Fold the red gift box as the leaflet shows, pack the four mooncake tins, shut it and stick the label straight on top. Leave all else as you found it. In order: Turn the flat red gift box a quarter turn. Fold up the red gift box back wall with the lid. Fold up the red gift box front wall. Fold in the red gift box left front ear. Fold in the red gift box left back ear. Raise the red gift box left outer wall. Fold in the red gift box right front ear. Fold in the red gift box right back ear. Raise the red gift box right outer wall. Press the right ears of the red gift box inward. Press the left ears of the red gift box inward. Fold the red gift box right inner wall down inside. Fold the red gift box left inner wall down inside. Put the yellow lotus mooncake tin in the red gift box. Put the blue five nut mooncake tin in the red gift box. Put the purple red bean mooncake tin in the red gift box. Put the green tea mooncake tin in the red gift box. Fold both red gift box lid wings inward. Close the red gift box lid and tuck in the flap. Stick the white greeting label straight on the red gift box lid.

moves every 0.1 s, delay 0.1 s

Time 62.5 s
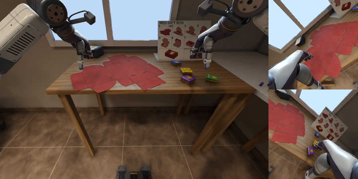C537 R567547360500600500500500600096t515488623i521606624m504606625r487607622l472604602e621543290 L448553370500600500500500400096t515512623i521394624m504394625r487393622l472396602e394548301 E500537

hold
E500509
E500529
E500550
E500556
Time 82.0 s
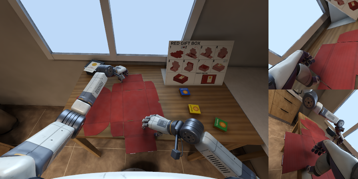C550 R523650304481597511416478549051t516513625i521579626m504580625r488581622l473582609e611623232 L482651403511597519449522417050t516485624i521421626m504420625r488420622l473418609e436615298 E500550

R500488500 L500490500
R499475503t500499500 L499479498t501501500
R498472519501503500500t499500500 L493474490501502500500e480498497
R496480537500505500500t498501500 L488480479500503500500t498500500e469502490
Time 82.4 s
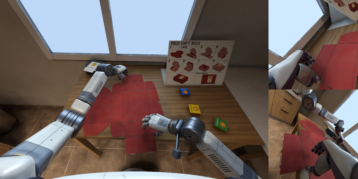C550 R523645304481597511416478550052t517513625i521579626m504580625r488581622l473582609e610624235 L482646402512597519449523417051t517486624i521421626m504420625r488420622l473418609e433614297 E500550

R492491552500507500500 L482489468500505500500
R489497558500508500500 L479495463499505499500
R486500559500508500500 L479499458499506500500
R483501557500508500500e462511541 L480500455500506500500
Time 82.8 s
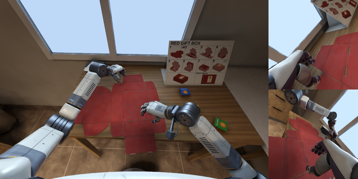C550 R520641321481597513420478556051t515514625i521579626m504580625r488581622l473582609e603628248 L477642392512597519445523420051t516486624i521421626m504420625r488420622l473418609e423617291 E500550

R478501556501508500500 L483501452500507500500
R474501555501508500500 L485501452500507499500
R472501555501508500500 L488501451499507500500
R472501555501508500500 L491502451499507500500
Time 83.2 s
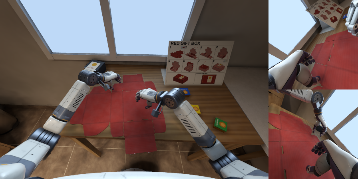C550 R512642343483597514427478564051t515514625i521579626m504580625r488581622l473582609e588631264 L470642374514597518438523425051t515486624i521421626m504420625r488420622l473418609e411622278 E500550

R472501554501508500500 L493502450499507500500
R472501554501507500500e472484543 L494502450499507500500
R470501553500507500500e483474548 L495501451500507500500
R470501553501508500500e486467550 L498501450500507500500
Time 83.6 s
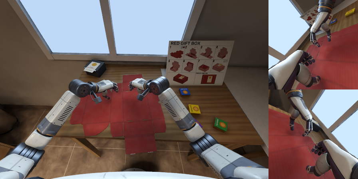C550 R502642363484597516433478571051t515514625i521579626m504580625r488581622l473582609e574628279 L467642355515597517432523430051t515486624i521421626m504420625r488420622l473418609e401622265 E500550

R468501552501508500500e473470543 L500501450500507500500
R466501550501507500500e460474534 L503501450499507500500
R461501547501506500500e450474529 L506502451499507499500
R459502545501506500500e450467529 L509502452499507499500
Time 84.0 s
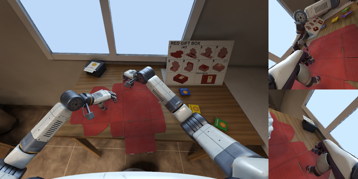C550 R487642386486598517441478578051t515514625i521579626m504580625r488581622l473582609e559614299 L467642333517597515425522438051t515486624i521421626m504420625r488420622l473418609e391620248 E500550

R461502542501506500500e455458530 L511502455500507500500
R464502540501506500500e455450529 L513501458500506500500
R475500530501505500500e463458520 L511500470500504500500
R488500516 L506500485499502500500
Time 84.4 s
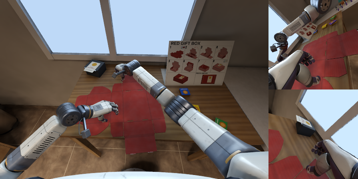C550 R474643400488598518446478581051t515514625i521579626m504580625r488581622l473582609e546601308 L471643318518597514420523444051t515486624i521421626m504420625r488420622l473418609e388619240 E500550

hold
hold
hold
hold
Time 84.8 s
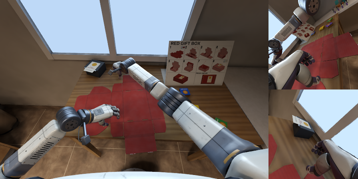C550 R471643404488597519448478582051t515514625i521579626m504580625r488581622l473582609e540595310 L473643314518597513419522445051t515486624i521421626m504420625r488420622l473418609e388619239 E500550

L499500500
hold
R500501499
hold
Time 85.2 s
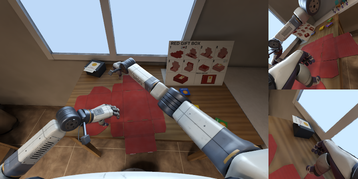C550 R471643404488597519448477582051t515514625i521579626m504580625r488581622l473582609e541595310 L473643314518597513419522445051t515486624i521421626m504420625r488420622l473418609e388618239 E500550

hold
hold
R500510500 L500511500
R502520500e498499500 L501520500
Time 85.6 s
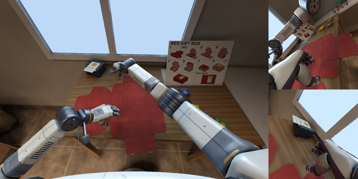C550 R471644404488597519448477582051t515514625i521579626m504580625r488581622l473582609e540596310 L472644314518597513419522445051t515486624i521421626m504420625r488420622l473418609e388619238 E500550

R502524500e497498501 L501524499
R502518501e498497501 L501518500
L500510500
R500503500 L500504500
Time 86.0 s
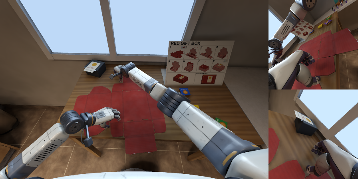C550 R472651404488597519448478582051t515514624i521579626m504580625r488581622l473582609e539595310 L473651314518597513419522445051t515486624i521421626m504420625r488420622l473418609e389620236 E500550

hold
hold
R505502499 L500502505
R510502497t500499500e519507501 L498502509
R519502494500501500500e532509501 L492502510500498500500t499501501
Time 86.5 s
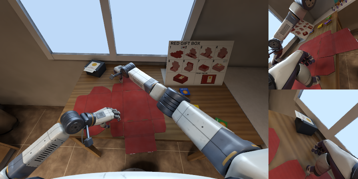C550 R473651403488597519448477582049t515515624i521579626m504580625r488581622l473582609e542596311 L473651315518598512419522445050t517486624i521421626m504420625r488420622l473418609e390620238 E500550

R524502493t500498500e537510499 L485502507500497500500
R529502490t500497500 L479502506501496499500t496502501
R531502488 L476502506501496500500t496503500
R533502485500497500500t499496500 L475502508500496500500t495504500
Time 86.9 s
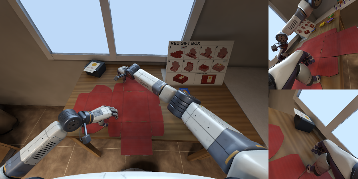C550 R480651401488597519449477583048t516516624i521579626m504580625r488581622l473582609e552599310 L468651317518597513421522443048t518483625i521421626m504420625r488420622l473418609e387618236 E500550

R534502482500495500500t499495500 L475502510500496500500t495505500
R536502477499492500500 L476502513500496500500t496506500
R536502474499491500500t498495500 L477502514500496500500e494494499
R535502470500490500500t498495500 L478502517500496500500t496506499
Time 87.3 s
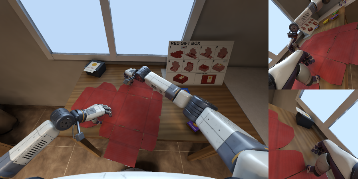C550 R493651394487597519444477580050t516515624i521579626m504580625r488581622l473582609e570604307 L459651321518597514425523438048t515484625i521421626m504420625r488420622l473418609e383613235 E500550

R534502466500490500500 L479503518500496500500t496506499
R532502462499489500500 L481503521
R529502463499489500500 L485502520501498501500
R519502475499492500500 L490502514
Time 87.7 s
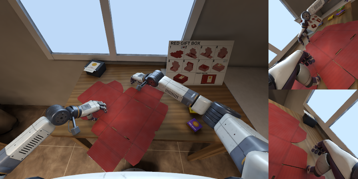C550 R505651382485597517434477572051t514514624i521579626m504580625r488581622l473582609e588605300 L452651327517597515428523435052t515487624i521421626m504420625r488420622l473418609e381612237 E500550

R508502489500496500500 L495502507
Rt500496501
R499502500t501496501 Lt498501501
hold
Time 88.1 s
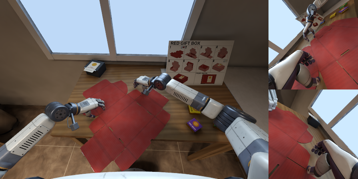C550 R510651375484597516429477567051t513513624i521579626m504580625r488581622l473582609e596605296 L449651330516597516428522434053t514489624i521421626m504420625r488420622l473418609e381611239 E500550

R505502491500497500500 L498503505t498500501
R513503475500493500500t502497500 L496503514500500499500
R519503461500489500500 L494503521500499499500t497499500
R519503454499488500500t502497500 L495503524
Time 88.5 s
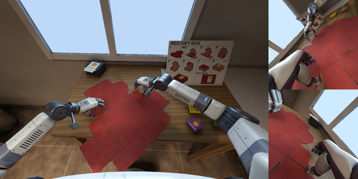C550 R512650371484597515427477564051t514513625i521579626m504580625r488581622l473582609e599604295 L449650332516597515428522434053t516489625i521421626m504420625r488420622l473418609e381612240 E500550

R516502454499490501500 L498503523t497498500
R513502455499494501500t502496500 L500503522
R511502456 L502503521500501500500t497497499
R509502457500499500500t503496500 L504503520
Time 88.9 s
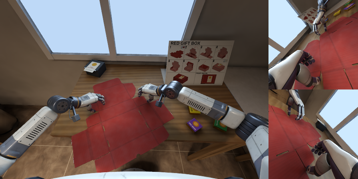C550 R519650352481597513419477555051t514514624i521579626m504580625r488581622l473582609e614602283 L448650341516597515429522433053t515488625i521421626m504420625r488420622l473418609e384614248 E500550

R506502461500499500500 L505503518t498497499
R503502463 L507502516501501500500
R501502466t502497500 L507502514
R500502468500499500500 L508502512t500499500
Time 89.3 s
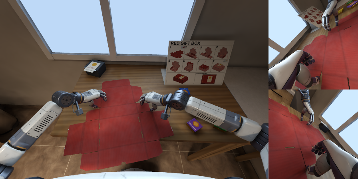C550 R521650338481597513419477554052t515513624i521579626m504580625r488581622l473582609e619602276 L449651347516598515428522434050t513486624i521421626m504420625r488420622l473418609e387615253 E500550

R499502476 L506502509500501500500
R499502487t502498501 Lt501499501
hold
hold
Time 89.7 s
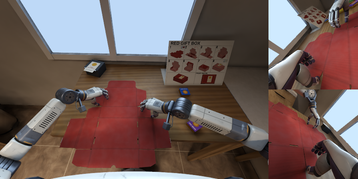C550 R521650329481597513418478553051t515514624i521579626m504580625r488581622l473582609e622603270 L451651350516598515427522435051t514486624i521421626m504420625r488420622l473418609e389616257 E500550

Rt502497500 Lt501499500
R500502501
R500498501e500495500 L501498500e502498498
R500490501e500488500 L501491500e502490498
R500480501e500480500 L501481501e501481499
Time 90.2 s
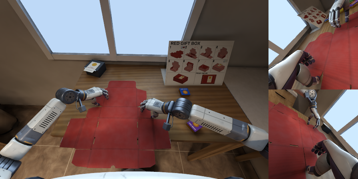C550 R521651328482598512418478553053t516512625i521579626m504580625r488581622l473582609e622603270 L452651350516598515427522435050t515486624i521421626m504420625r488420622l473418609e389617256 E500550

R500473501t499501500e500476500 L500472500t501500500e499476500
R500471500t498502500e501475501 L500470500t500501500e499475500
R500473501t498503500e500476501 L500473500e499476500
R500476501t499502500e500477500 L500476501e499476500
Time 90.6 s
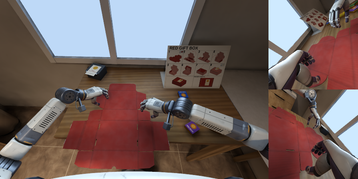C550 R521649329481597513418477553052t515513625i521579626m504580625r488581622l473582609e622602271 L452649350516598515427522435050t515486624i521421626m504420625r488420622l473418609e389617256 E500550

R500478500e500477500 L500478500e500477499
R500478500e500477500 L500477500e500477499
R500477500e500477500 L500477499e500477499
R500478500e499478500 L500479500e500477499
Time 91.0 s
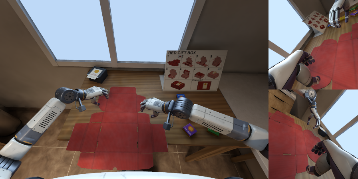C550 R521649329481597513418477553051t515514625i521579626m504580625r488581622l473582609e622603270 L452649350516598515427522435051t515486624i521421626m504420625r488420622l473418609e389618256 E500550

R500484500e499479499 L500484500e502479498
R500492500e499487499 Le502487498
Re499495500
hold
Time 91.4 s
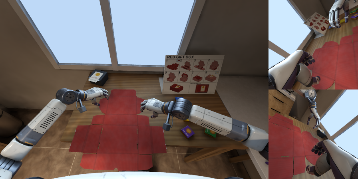C550 R521651329481597513418477553051t515514625i521579626m504580625r488581622l473582609e622603270 L452652350516597515427522435051t515486624i521421626m504420625r488420622l473418609e390617256 E500550

hold
hold
hold
B496500505
B487500519
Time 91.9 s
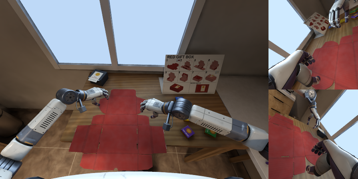C550 R521651329481597513418477553051t515514625i521579626m504580625r488581622l473582609e622603270 L452651350516598515427522435051t515486624i521421626m504420625r488420622l473418609e390617256 E500550

R500499499500499500500 B474501537
B465502550
B465503551
B472504541
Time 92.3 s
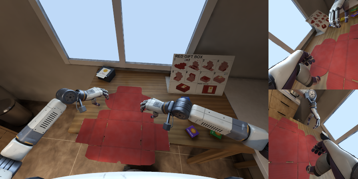C550 R521651328481597512418477552051t515514625i521579626m504580625r488581622l473582609e621602269 L451652350516598515427522435051t515486624i521421626m504420625r488420622l473418609e389617255 E500550

B486503522
hold
hold
hold
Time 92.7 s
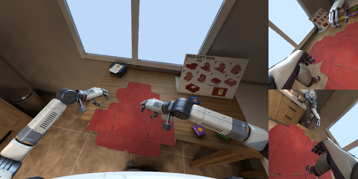C550 R521651329481597513418477552051t515514625i521579626m504580625r488581622l473582609e623602272 L452651351517597516428523435051t515486624i521421626m504420625r488420622l473418609e390617257 E500550

hold
hold
hold
hold
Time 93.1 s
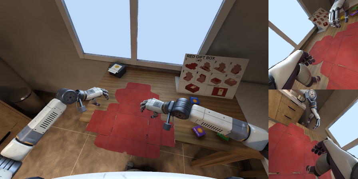C550 R521651329481597512418477552051t515514625i521579626m504580625r488581622l473582609e622602271 L452651350516597515427522435051t515486624i521421626m504420625r488420622l473418609e390617256 E500550

hold
hold
hold
R505502511496506498500 L503503486499501501500
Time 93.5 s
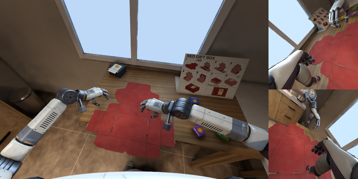C550 R521651329481597512418477552051t515514625i521579626m504580625r488581622l473582609e622602270 L452651350516598515427522435051t515486624i521421626m504420625r488420622l473418609e390617256 E500550

R511506524493512496500 L508508473498501503500
R515508533490516495500 L511512464497502504500
R515508533490516494500 L511511464497502504500
R514507533490516494500 L511511464496502504500
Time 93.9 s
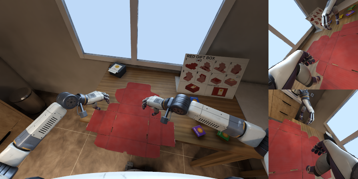C550 R525653336486599507424485564051t515514625i521579626m504580625r488581622l473582609e619603273 L454654342513598513426519435051t515486624i521421626m504420625r488420622l473418609e388617251 E500550

R514507533490516494500 L511511464496502504500
R514508534490516495500 L511511465496502504500
R514508534490516494500 L511511465497502504500
R514508534491516494500 L511511464497502504500
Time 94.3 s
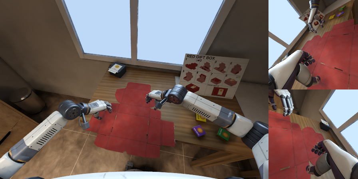C550 R531656350494600493441502581051t515514625i521579626m504580625r488581622l473582609e612605282 L458658327508599507423511437051t515486624i521421626m504420625r488420622l473418609e387617243 E500550

R513507534491516494500 L511511464497502504500
R514508535490516494500 L510511464496502504500
R513508536490516494500 L510511464496502504500
R513508536490516494500 L511511464496502504500e504504481
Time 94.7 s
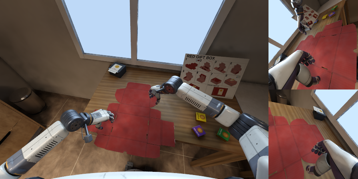C550 R537659362499598480460518590051t515514625i521579626m504580625r488581622l473582609e603604291 L462663313503600503421504438051t515486624i521421626m504420625r488420622l473418609e387617236 E500550

R513508535491516494500 L511511465497502504500e506505481
R514508536491516494500 L512511464497502504500
R514509537491516494500 L511511464497502504500
R513509537490516494500 L511511464496502504500
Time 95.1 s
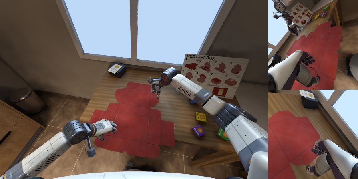C550 R541662374501595469479530593051t515514625i521579626m504580625r488581622l473582609e594603299 L466666301498600499420498440051t515486624i521421626m504420625r488420622l473418609e388618231 E500550

R512508535491515495500 L510511467496502504500
R508505523494510496500 L507507478
hold
hold
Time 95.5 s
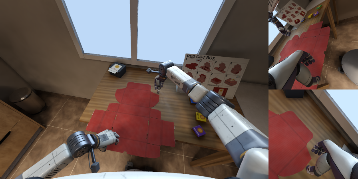C550 R545665386500591458499542591051t515514625i521579626m504580625r488581622l473582609e578597309 L470670288493600495419491442051t515486624i521421626m504420625r488420622l473418609e391620224 E500550

hold
hold
hold
hold
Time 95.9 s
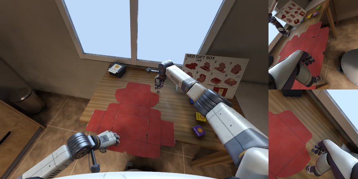C550 R546665386500591458500542591051t515514625i521579626m504580625r488581622l473582609e577597309 L470670288493600495419491442051t515486624i521421626m504420625r488420622l473418609e390620224 E500550

R501500501 L499500501
hold
hold
hold
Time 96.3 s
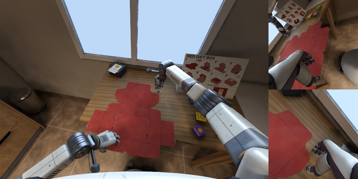C550 R546665387500591458500542591051t515514625i521579626m504580625r488581622l473582609e577597309 L469670288493600495419491442051t515486624i521421626m504420625r488420622l473418609e390619225 E500550

R499511499 L500511500
R499521499 L499521501500501500500
R500526498 L499525500
R500520499 L500521501
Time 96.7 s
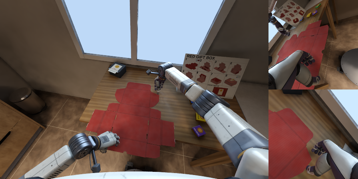C550 R546670386500591458500542591051t515514625i521579626m504580625r488581622l473582609e576598309 L469675288493600495418491443051t515486624i521421626m504420625r488420622l473418609e391620224 E500550

R499511492 L500513500
R498504486
R498500481e523507489
R497499482 L501498499
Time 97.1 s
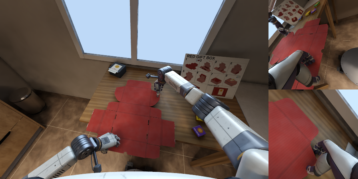C550 R545674383500591458500542591051t515514625i521579626m504580625r488581622l473582609e576601307 L469679288493600495418492443050t515486624i521421626m504420625r488420622l473418609e392620224 E500550

R498500488 L500489500
R498500495 L501479501500499499500
L504473505499497497500
L510476508498494494500
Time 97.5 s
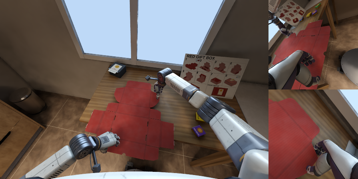C550 R544674379500591458500542591051t515514625i521580626m504580625r488581622l473582609e582602305 L470674288494600495419492442051t515486624i521421626m504420625r488420622l473418609e391620224 E500550

L516484512496491490500
L520493515495488487500
L521499517495487485500
L521500518496487485500e521515495
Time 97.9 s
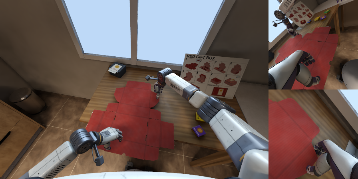C550 R544674379500591458500542591051t515514625i521580626m504580625r488581622l473582609e581602305 L477669294511599489427501431051t515486624i521421626m504420625r488420622l473418609e396624225 E500550

L521500518495487485500
L521500517495487485500
L521500518495486485500
L521500517496486485500
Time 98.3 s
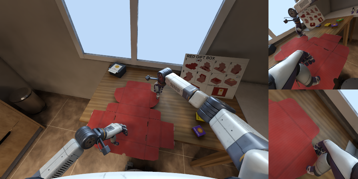C550 R544674379500591458500542591051t515514625i521580626m504580625r488581622l473582609e581602305 L485669300530595487440508421051t515486624i521421626m504420625r488420622l473418609e402628224 E500550

L521500517495487485500
L521500517495487485500
L521501518495487486500
L520503517496487486500
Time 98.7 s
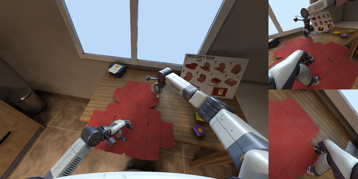C550 R545674379500591458500542591051t515514625i521580626m504580625r488581622l473582609e582602305 L494668307550586488457513411051t515486624i521421626m504420625r488420622l473418609e411633223 E500550

L514511513497490490500
L508519508498494494500
L503524503
L501523501500499499500
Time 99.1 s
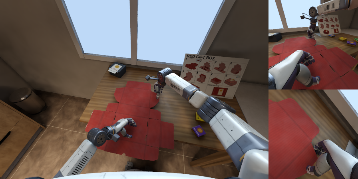C550 R544674379500591458500542591051t515514625i521580626m504580625r488581622l473582609e581602305 L500674311562578491469514406051t515486624i521421626m504420625r488420622l473418609e419636223 E500550

L500516500
hold
Lr498498501
Lr498498502
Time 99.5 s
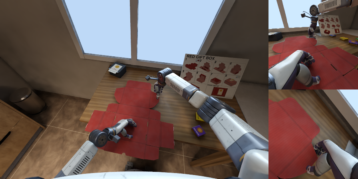C550 R545674379500591458500542591052t515514625i521581626m504580625r488581622l473582609e582602305 L500676313562578493470516406050t515486624i521421626m504420625r490421620l473418609e419636224 E500550

hold
Lr497497502
Ri500498499 L501509498r496497502
R501501502 Lr495497502
